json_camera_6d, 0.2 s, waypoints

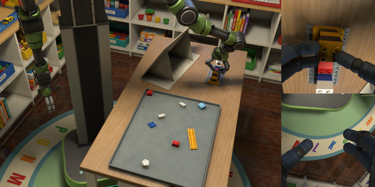R -536 89 1974, 15 93 34, 40 26 -88, 45, tips 0 -32 145, 12 30 147, -12 30 147. L 427 -124 1871, -5 75 66, -94 -26 23, 20, tips 0 18 128, 12 -19 130, -12 -19 130. Base. Camera 1989, 1 -76 -65
{"right": {"position": [-0.536, 0.089, 1.974], "rotation": [0.904, -0.271, 0.332, 0.400, 0.255, -0.880], "gripper": 0.045, "thumb": [0.000, -0.032, 0.145], "index": [0.012, 0.030, 0.147], "middle": [-0.012, 0.030, 0.147]}, "left": {"position": [0.427, -0.124, 1.871], "rotation": [-0.341, 0.610, -0.715, -0.939, -0.258, 0.227], "gripper": 0.020, "thumb": [0.000, 0.018, 0.128], "index": [0.012, -0.019, 0.130], "middle": [-0.012, -0.019, 0.130]}, "base": [0.000, 0.000, 0.000]}

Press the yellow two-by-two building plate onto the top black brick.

{"right": {"position": [-0.536, 0.088, 1.974], "rotation": [0.905, -0.270, 0.330, 0.397, 0.251, -0.883], "gripper": 0.045, "thumb": [0.000, -0.032, 0.145], "index": [0.012, 0.031, 0.147], "middle": [-0.012, 0.031, 0.147]}, "left": {"position": [0.426, -0.124, 1.871], "rotation": [-0.340, 0.609, -0.716, -0.939, -0.255, 0.229], "gripper": 0.030, "thumb": [0.000, 0.024, 0.128], "index": [0.012, -0.024, 0.130], "middle": [-0.012, -0.025, 0.130]}, "base": [0.000, 0.000, 0.000]}
